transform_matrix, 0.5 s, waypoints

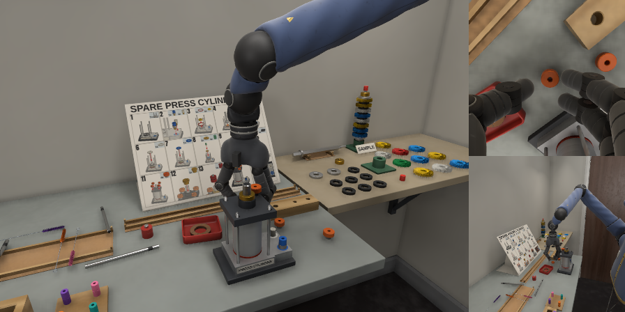R 632 46 857, 0 0 -100, -74 -68 0, 29, tips 0 -26 177, 15 25 178, -15 25 178. Base. Camera 56 308 1234, 86 -36 -36, -39 -92 -2
matrix: 0.675 -0.738 -0.001 0.632 -0.738 -0.675 -0.003 0.046 0.002 0.003 -1.000 0.857; gripper: 0.029; thumb: 0.000 -0.026 0.177; index: 0.015 0.025 0.178; middle: -0.015 0.025 0.178
base: 0.000 0.000 0.000

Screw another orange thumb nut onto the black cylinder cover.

matrix: 0.675 -0.738 0.000 0.631 -0.738 -0.675 -0.001 0.045 0.001 0.001 -1.000 0.830; gripper: 0.028; thumb: 0.000 -0.026 0.176; index: 0.015 0.024 0.178
